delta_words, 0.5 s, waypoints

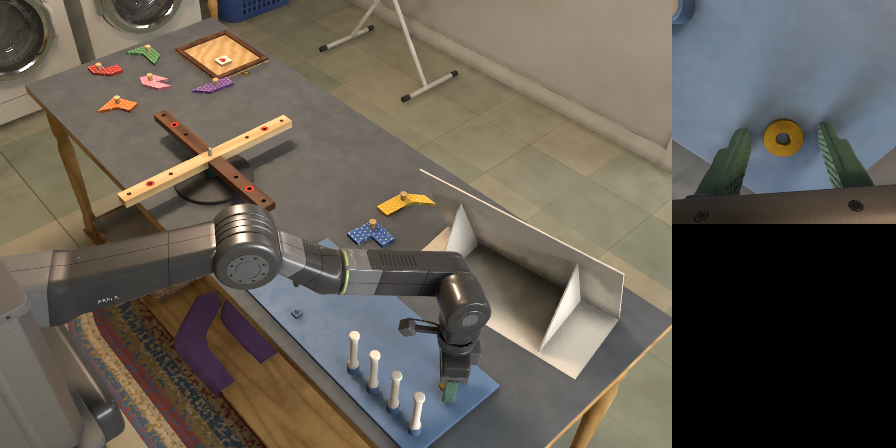R 210 1105 734, 0 100 0, 8 0 100, 54. Camera 1128, 0 69 72, 100 0 0

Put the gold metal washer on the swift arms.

R tipaway 0 close 33
